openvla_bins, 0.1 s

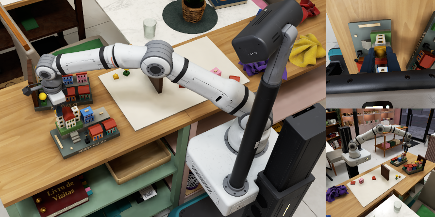R -389 7 1635, -4 65 76, -52 -67 54, 21. Base. Camera 1437, 5 -64 -76

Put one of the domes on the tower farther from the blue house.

128 129 129 128 128 128 0 128 128 128
